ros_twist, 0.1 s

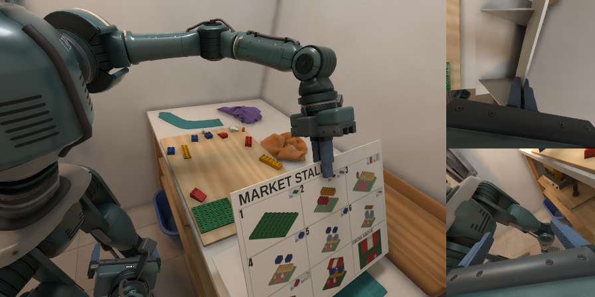R 191 -41 851, -49 77 -42, 87 36 -35, 110. L 611 34 1102, 27 -43 -87, 47 -73 50, 3. Base. Camera 413 -305 1361, -2 82 -57, 99 8 8

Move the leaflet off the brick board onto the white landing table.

right_twist: {linear: {x: 0.000, y: 0.000, z: 0.000}, angular: {x: 0.00, y: 0.00, z: 0.00}}
right_gripper: {position: 0.110}
left_twist: {linear: {x: 0.012, y: -0.013, z: -0.135}, angular: {x: -0.03, y: 0.01, z: -0.05}}
left_gripper: {position: 0.000}
cmd_vel: {linear: {x: 0.000, y: 0.000}, angular: {z: 0.00}}
